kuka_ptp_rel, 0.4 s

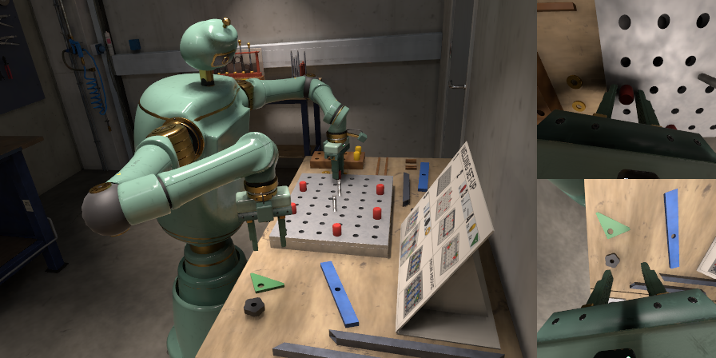R joints 110 86 -90 132 -124 117 -104, 360 -364 169, 1 0 -100, 93 36 1, 50. L joints 93 56 -94 122 112 -101 84, 423 232 61, -1 0 -100, -25 -97 0, 33. Torso joints 259. Base. Camera 625 -1079 674, -30 86 -42, 95 28 -10

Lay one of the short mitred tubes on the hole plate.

L: PTP_REL {A1 2.08, A2 0.17, A3 0.24, A4 0.46, A5 2.66, A6 -1.44, A7 0.72}
L: GRIP(33.8)
